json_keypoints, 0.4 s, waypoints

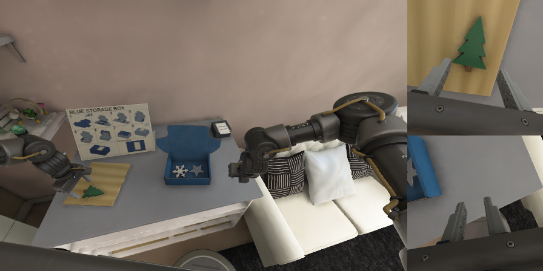R 447 -60 162, 32 4 -95, 8 -100 -1, 28. L 337 643 73, 1 0 -100, -100 -2 -1, 71. Base. Head 6 45. Camera 84 83 744, 72 4 -69, 11 -99 5
{"right": {"points": [409.0, -64.9, 276.0, 444.9, -36.4, 162.6, 448.8, -83.9, 161.9]}, "left": {"points": [335.7, 643.1, 192.8, 292.0, 642.2, 72.1, 382.9, 644.4, 73.5]}, "base": [0.0, 0.0, 0.000], "head": [0.110, 0.794]}

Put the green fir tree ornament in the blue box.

{"right": {"points": [410.8, -65.1, 275.2, 447.2, -35.1, 162.4, 451.1, -82.6, 161.0]}, "left": {"points": [336.3, 639.4, 193.4, 292.1, 638.6, 72.9, 383.0, 640.9, 73.9]}, "base": [0.3, 0.0, -0.001]}
